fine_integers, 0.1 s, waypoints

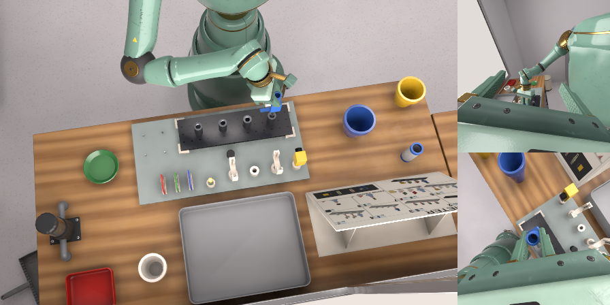R 434 -138 205, 29 30 -91, 72 -69 0, 22. L 381 103 523, -26 -96 -7, -87 26 -42, 110. Base. Camera 794 -536 1367, -25 17 -96, 54 84 1
43430,-13825,20491,-26851,-11449,-5811,2212,38076,10312,52265,7707,-16429,12959,11000,0,0,0

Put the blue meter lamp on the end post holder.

43457,-13924,19627,-26885,-11361,-5758,0,38055,10297,52270,7707,-16454,12967,11000,17,3,0
